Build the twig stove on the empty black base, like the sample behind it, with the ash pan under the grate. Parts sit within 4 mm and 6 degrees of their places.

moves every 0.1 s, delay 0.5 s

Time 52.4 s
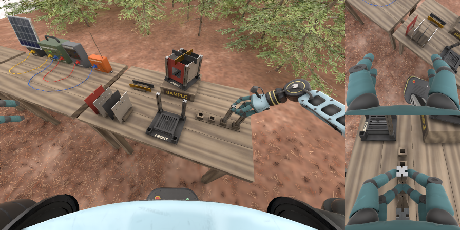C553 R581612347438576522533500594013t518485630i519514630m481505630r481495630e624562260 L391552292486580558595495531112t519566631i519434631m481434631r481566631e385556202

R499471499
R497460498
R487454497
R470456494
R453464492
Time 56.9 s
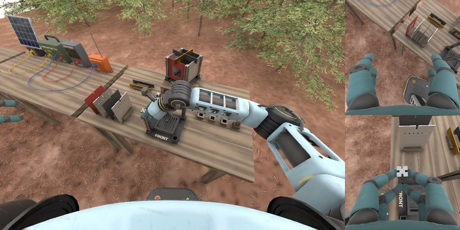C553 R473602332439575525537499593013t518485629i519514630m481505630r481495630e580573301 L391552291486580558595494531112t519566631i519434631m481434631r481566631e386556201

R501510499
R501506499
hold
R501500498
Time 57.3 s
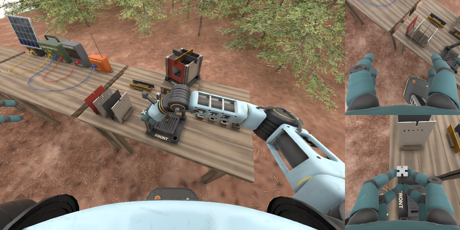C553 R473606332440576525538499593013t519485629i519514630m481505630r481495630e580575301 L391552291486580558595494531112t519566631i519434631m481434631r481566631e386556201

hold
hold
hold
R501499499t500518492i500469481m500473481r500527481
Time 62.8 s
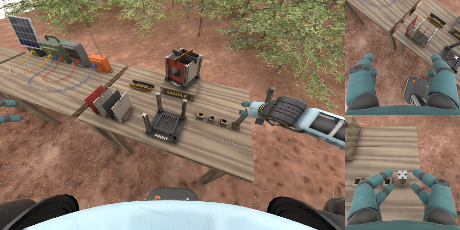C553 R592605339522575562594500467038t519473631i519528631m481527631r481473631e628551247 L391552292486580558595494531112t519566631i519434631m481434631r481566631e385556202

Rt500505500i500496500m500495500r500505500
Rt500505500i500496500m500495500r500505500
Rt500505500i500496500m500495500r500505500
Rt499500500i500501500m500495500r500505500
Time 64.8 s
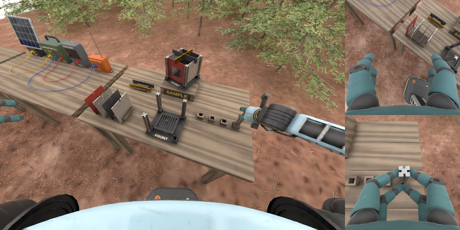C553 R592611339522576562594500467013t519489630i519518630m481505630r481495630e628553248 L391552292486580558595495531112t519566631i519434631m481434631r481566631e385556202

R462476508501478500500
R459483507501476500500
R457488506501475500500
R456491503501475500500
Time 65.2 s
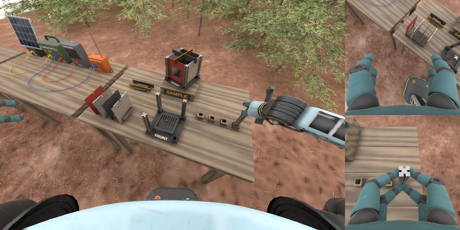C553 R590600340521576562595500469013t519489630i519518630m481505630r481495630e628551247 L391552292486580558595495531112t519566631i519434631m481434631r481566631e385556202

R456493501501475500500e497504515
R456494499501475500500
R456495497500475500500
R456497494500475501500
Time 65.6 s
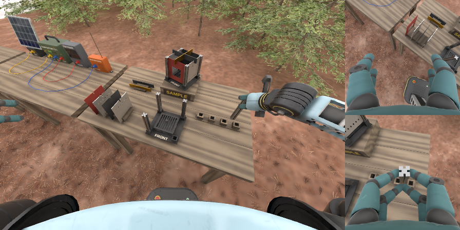C553 R578593342506576565600500491013t519489630i519518630m481505630r481495630e627553251 L391552292486580558595495531112t519566631i519434631m481434631r481566631e385556202

R455497492500475501500
R455497490500475501500
R455497487501475500500
R454498485501475500500
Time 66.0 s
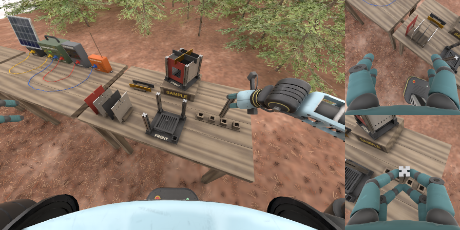C553 R564591343488576564598499519013t519489630i519518630m481505630r481495630e626555256 L391552292486580558595495531112t519566631i519434631m481434631r481566631e385556202

R454499483501475501500
R454500481500475501500
R454501479500475501500t500523487i500460474e491507520
R454501476500476501500
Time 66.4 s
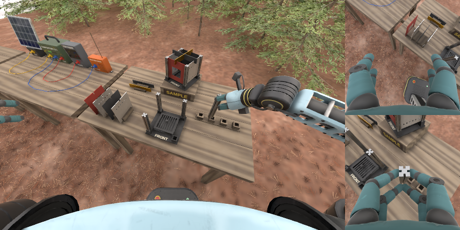C553 R551591341473576559591500542013t519489630i519518630m481505630r481495630e625557260 L391552292486580558595495531112t519566631i519434631m481434631r481566631e385556201

R454503474500476500500
R454505472500475500500
R453508470500475500500
R458513471500477501500
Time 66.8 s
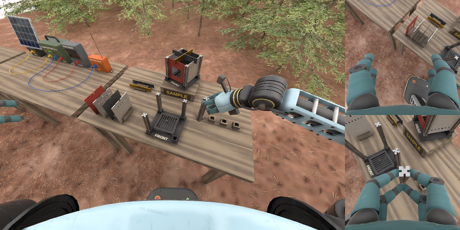C553 R536591337458576550576500565013t519489630i519518630m481505630r481495630e622560267 L391552292486580558595495531112t519566631i519434631m481434631r481566631e385556201

R466518474500482501500
R477520481500487501500
R488518489
R495513494
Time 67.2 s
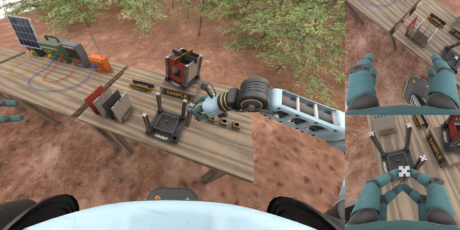C553 R521592329446576537556500583013t519489630i519518630m481505630r481495630e618562274 L391552292486580558595495531112t519566631i519434631m481434631r481566631e385556202

hold
hold
hold
hold
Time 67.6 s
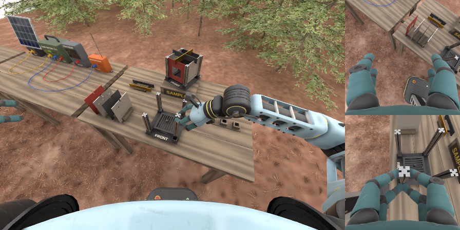C553 R508598320439576523535500594013t519489630i519518630m481505630r481495630e612568280 L391552291486580558595494531112t519566631i519434631m481434631r481566631e386556202

hold
hold
R502498499
hold
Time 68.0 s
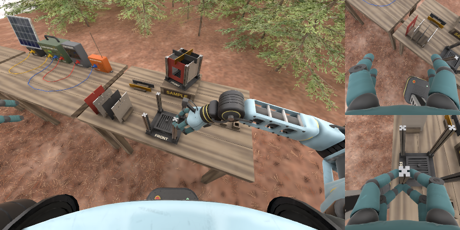C553 R507601319438576522534500594013t519489630i519518630m481505630r481495630e612569280 L391552291486580558595494531112t519566631i519434631m481434631r481566631e385556202

hold
hold
R501501497502501499500
R500503496503502499500
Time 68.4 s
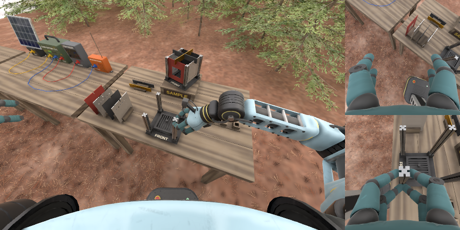C553 R507601319438576522534500594013t519489630i519518630m481505630r481495630e612569280 L391552291486580558595494531112t519566631i519434631m481434631r481566631e385556202

R500505496503502499500t500523488i499460473
R500507497
R501508498
R501510498
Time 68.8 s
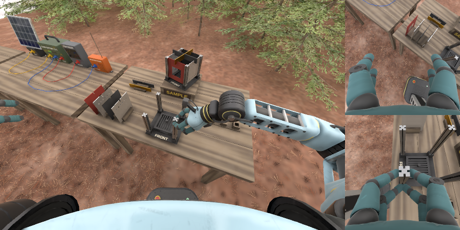C553 R507601319438576522534500594013t519489630i519518630m481505630r481495630e612569280 L391552291486580558595494531112t519566631i519434631m481434631r481566631e385556202

R501511499
R501513498
R501512499
R501510499
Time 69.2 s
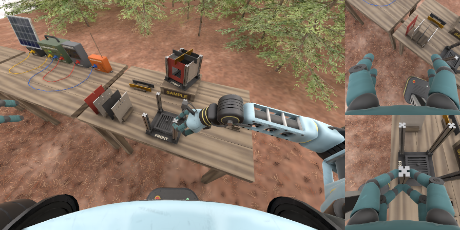C553 R507604319440576525536497593013t519488630i519517630m481505630r481495630e612570280 L391552292486580558595494531112t519566631i519434631m481434631r481566631e385556202

R501507498
hold
hold
hold
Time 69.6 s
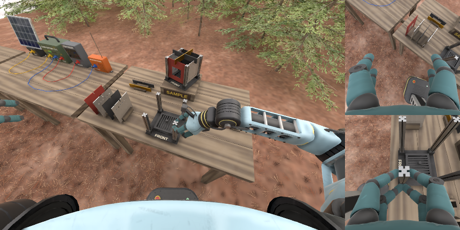C553 R507608319440576525536497593013t519488630i519517630m481505630r481495630e612572279 L391552292486580558595494531112t519566631i519434631m481434631r481566631e385556202

hold
Rt500518492i499468482m500472481r500528481 L499503508500502500500t500494500i500506500m500506500r500494500
R500498500t500506498i500488496m500490495r500510495 L497507518501503500500t500488500i500512500m500512500r500488500
R500491500t500499500i500501500m500501500r500499500 L494513534502506501500t500488500i500512500m500512500r500488500
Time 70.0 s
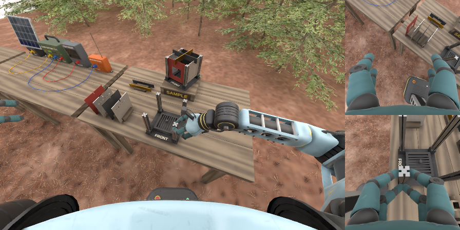C553 R507610319440576525536497593013t519488630i519517630m481505630r481495630e612572278 L391552292486580558595494531112t519566631i519434631m481434631r481566631e385556202

R500483500t500497500i500503500m500503500r500497500 L492519548503509501500t500489500i500511500m500511500r500489500
R502471501t500496500i500505500m500505500r500495500 L490523557503511501500t500489500i500511500m500511500r500489500
R507465502501501500500t500482500i500517500m500521500r500479500 L490526561503512501500t500489500i500511500m500511500r500489500
R519464509501503501500i500516500m500522500r500478500 L491527563504513502500t500489500i500511500m500511500r500489500e483493537
R533468516501506502500t500488500i500509500m500519500r500482500e518478482 L492527564504513502500t500489500i500511500m500511500r500489500
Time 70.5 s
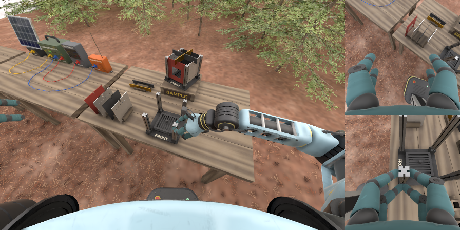C553 R507609319440576525536497593014t519487630i519518631m481505630r481494630e612572279 L390554295487580558596494529100t519557631i519442631m481442631r481558631e384555204

R546474522501508503500i500500499e525476470 L493527564505513502500t500489500i500511500m500511500r500489500
R554478525501510504500i500497500r500496500 L494528564505513502500t500488500i500511500m500511500r500489500
R560483525502511504500 L495529564505513502500t500488500i500512500m500512500r500488500
R562485523502511504500 L496530564504514502500t500494500i500512500m500512500r500488500
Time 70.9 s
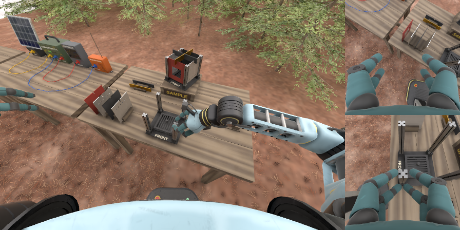C553 R508601319440576526536497593036t519476631i519528631m481517631r481483631e613568279 L387561313494579561598494517074t519544631i519454631m481454631r481546631e379551213

R564487519502512504500 L497531563504514501500t500494500i500506500m500506500r500494500
R565488516502512504500 L499532563505514501500i500506500m500506500r500494500
R566489511502513504500 L500534562505514502500t500495499i500505499m500505499r500495499
R567489508502513504500 L501536561505514502500t500492497i500512496m500512496r500488496
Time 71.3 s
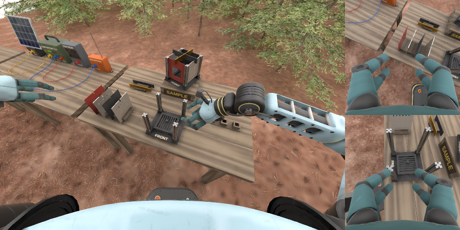C553 R522593326440573532544497590047t519469631i519532631m481531631r481470631e621561268 L384570334502577564600495502048t519530631i519466631m481466631r481534632e374549227

R567489503502513504500 L502539558505514502500t500500499i500502500m500502500r500498500
R564490498502513504500 L503542554505513502500t500502501
R554491495502511504500 L503542543504510502500
R540493494501508503500 L503540531503507501500e512510535
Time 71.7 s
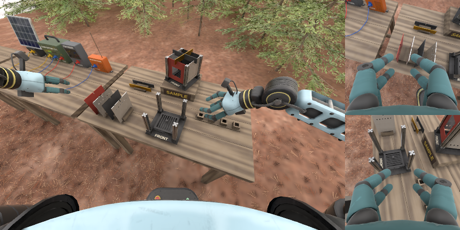C553 R542588333441570541556498583046t519469631i519531631m481531631r481470631e627553252 L384580354512574566599496486031t519523631i519475632m481475632r481524632e373549244

R524495495501505502500e498494483 L502532518e508506522
R512497497 L501522508i500499500m500499500r500501500
L500512503
hold
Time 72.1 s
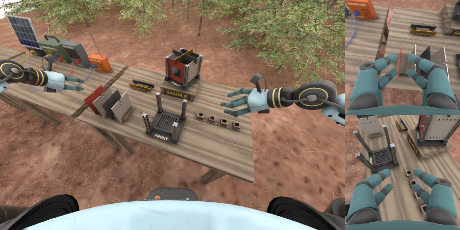C553 R561585335444567550566499575046t519469631i519531631m481531631r481470631e628546240 L384591371520572566596498473024t519521630i519480631m481480631r481520631e375551258

hold
hold
hold
hold
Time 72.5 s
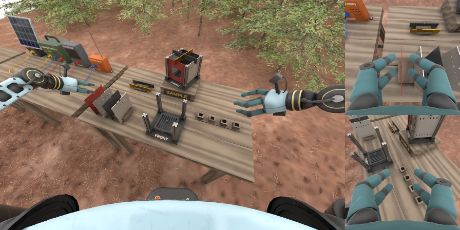C553 R571584333446564555571500570046t519469631i519531631m481531631r481470631e627542231 L385603379524571566594499466027t519522631i519478631m481478631r481522631e378554267

hold
R500500499 L501498498
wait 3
L500506499t500494500i500506500m500506500r500494500
L500514499
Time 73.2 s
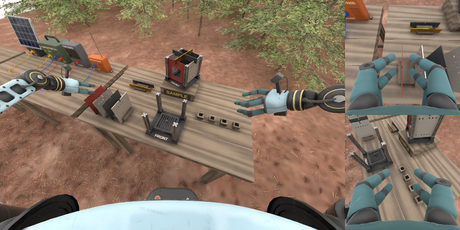C553 R571584333446564555571500570046t519469631i519531631m481531631r481470631e627542232 L385604379524571567594500467028t519522631i519478631m481478631r481522631e378554267

L500523499t500494500r500494500
L500529499t500494500i500506500m500506500r500494500
L500530499t500494500i500506500m500506500r500494500
L500526499501501501500t500494500i500506500m500506500r500494500
L500517499t500494500i500506500m500506500r500494500
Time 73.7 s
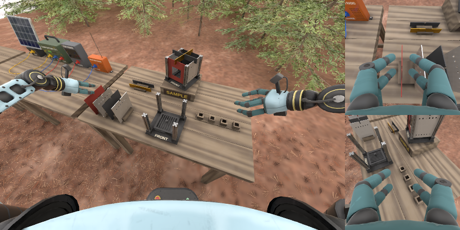C553 R571584333446564555571500570046t519469631i519531631m481531631r481470631e627542232 L385604379524571567594500467023t519519631i519480631m481480631r481520631e378554267

Lt500494500i500506500m500506500r500494500
L500502498500500500500t500495500i500506500m500506500r500494500
Lt500495498i500508497m500507497r500493497
Lt500485491i500523487m500522487r500478487
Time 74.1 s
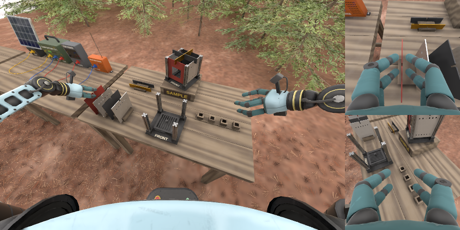C553 R571584333446564555571500570046t519469631i519531631m481531631r481470631e627542232 L385613379524571567594500467009t519512631i519487631m481487631r481513631e379557268

Lt500476484i500534474m500534474r500467475
Lt500475482i500537470m500537471r500464471
Li500536471r500465472
Lt500476484m500535472
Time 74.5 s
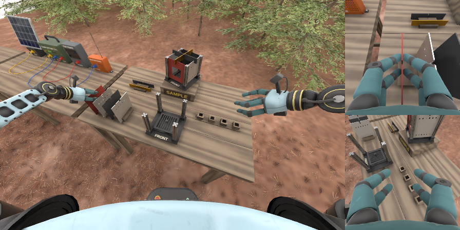C553 R571584333446564555571500570046t519469631i519531631m481531631r481470631e627542232 L385616379524570567594500466000t519507632i519492632m481492632r481507632e379558269

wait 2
L501490499
L501479499
L501463499
L501450498
L505438496500502500500
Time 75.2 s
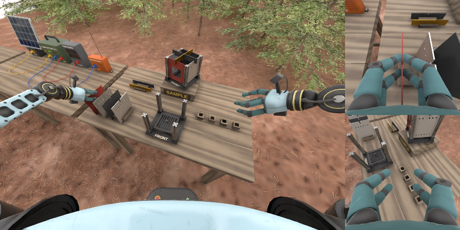C553 R571584333446564555571500570046t519469631i519531631m481531631r481470631e627542232 L385617379524571567594500466000t519505630i519494631m481494631r481505630e379558269

L509432494500504500500
L518430490500508500500
L526433486500512500500
L535438481500517500500
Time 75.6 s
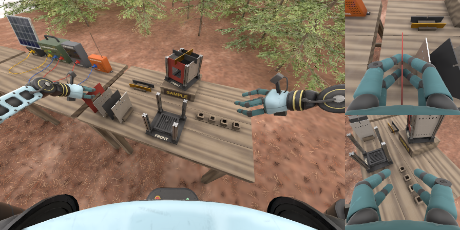C553 R571584333446564555571500570046t519469631i519531631m481531631r481470631e628542231 L385608379524571567594500466000t519505630i519494631m481494631r481505630e378555267

L542444477500520499500
L548453474500523499500
L553461472500525499500
L555469471500526500500e502491501
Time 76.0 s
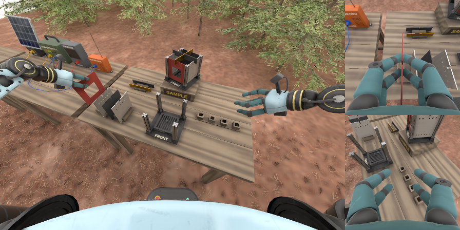C553 R571584333446564555571500570046t519469631i519531631m481531631r481470631e627542231 L388590377527571565592500461000t519505630i519494631m481494631r481505630e377551265

L556475470500526500500e501493503
L556480470500527499500
L557485470500527499500
L557489470500527499500
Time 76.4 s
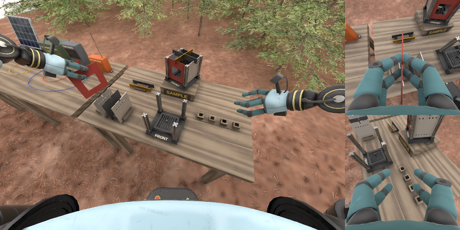C553 R571584333446564555571500570046t519469631i519531631m481531631r481470631e627542232 L401573370540571558582500443000t519505630i519494631m481494631r481505630e377548263

L556492471500527499500
L556493471500527499500
L557495470500527499500
L557496470500526499500
